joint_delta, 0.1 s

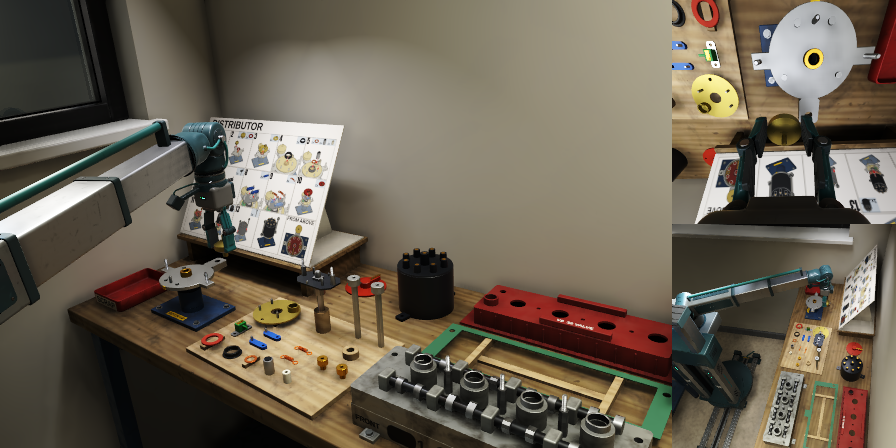R joints 69 95 187 187 0 -96 21, 342 -777 145, -1 0 -100, 100 0 -1, 43. Torso joints 654. Base. Camera -609 -66 587, 62 -71 -34, -77 -63 -8

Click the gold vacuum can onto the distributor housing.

R477489508508502512521492
